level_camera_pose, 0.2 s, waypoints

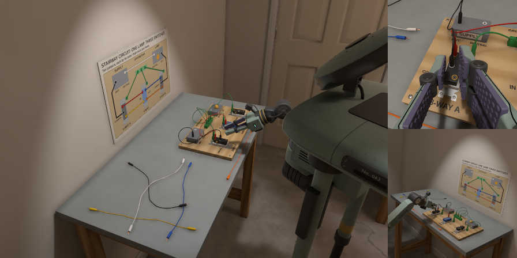R 139 722 1115, -86 49 13, 15 0 99, 17. Base. Camera 823, -1 54 84, 100 2 0
R535680529414549513515500599017 B500500500

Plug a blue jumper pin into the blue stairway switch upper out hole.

R535673528423563510513500599017
